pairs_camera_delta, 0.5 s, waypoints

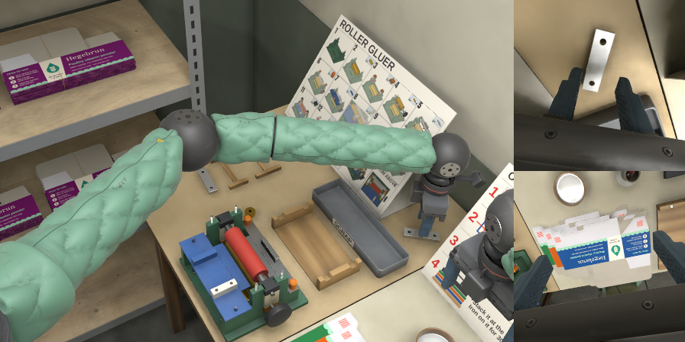R 325 208 912, -1 69 72, 49 63 -60, 110. L 364 113 1346, -2 69 72, -15 71 -69, 38. Base. Camera 1103, 1 -69 -73

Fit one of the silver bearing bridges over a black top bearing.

R: position x=+0 y=-1 z=+0 | L: position x=+5 y=+24 z=+31 rotation rx=+0.3 ry=+1.3 rz=+0.8 | base forward=+0 left=+0 turn_left=+0.0
